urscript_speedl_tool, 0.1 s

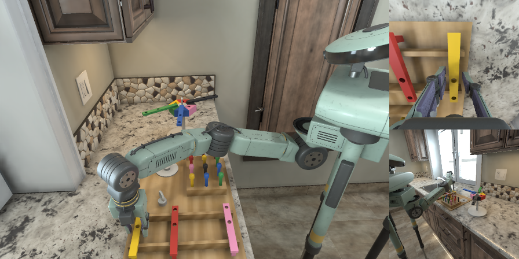R -181 605 449, 0 99 14, -100 0 -4, 36. Base. Camera 654, -1 52 85, 100 2 0

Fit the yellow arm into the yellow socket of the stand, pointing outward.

speedl(in_tool([-0.002, 0.002, 0.000, 0.00, 0.00, 0.00]), a=5)
rq_move(230)
set_base([0.000, 0.000, 0.00])
